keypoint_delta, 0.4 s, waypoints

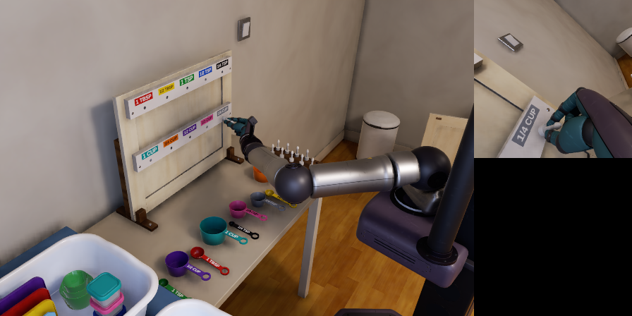R -24 695 1392, -80 0 61, 61 1 80, 0, tips 13 40 124, 16 56 125, 6 44 67, -10 42 60, -22 40 54. Base. Camera 904, 1 52 85, 100 -1 0

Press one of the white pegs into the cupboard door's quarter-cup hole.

R492497505498499496503499503t503511497i502490497m500501496r500501497l500501497
